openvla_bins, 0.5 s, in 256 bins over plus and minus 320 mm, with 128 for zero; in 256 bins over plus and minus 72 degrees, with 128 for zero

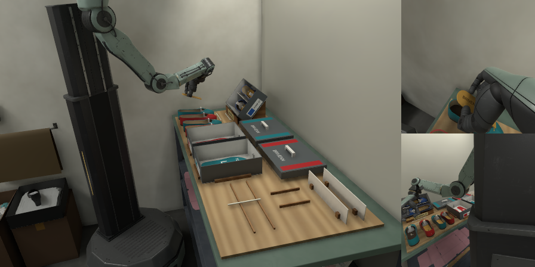R -84 -236 1977, -32 89 31, -24 -40 88, 21, tips 22 28 129, 23 83 131, 8 53 82, -14 50 73. Base. Camera 767, -7 -91 -41

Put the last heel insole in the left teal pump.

122 123 133 127 131 134 40 128 128 128 128 128 128 128 128 128 128 128 128 128 128 128
